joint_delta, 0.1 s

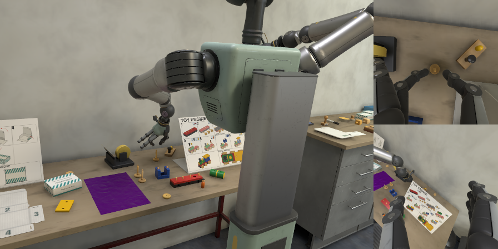R joints 43 147 -38 143 2 19 -172, 432 -331 595, 79 38 -48, 57 -74 36, 126, tips 0 -75 145, 23 74 147, 0 74 147, -23 74 147. L joints 72 6 -96 58 -57 -30 -134, 691 18 107, 42 1 -91, 3 -100 0, 28, tips 0 24 145, 23 -101 131, 0 -22 146, -23 -103 129. Torso joints 866. Base. Camera -693 682 669, 82 -50 -28, -50 -86 7

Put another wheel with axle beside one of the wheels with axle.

L493497494490512502493499t500500499i500498498m500500500r500500500 B500500500
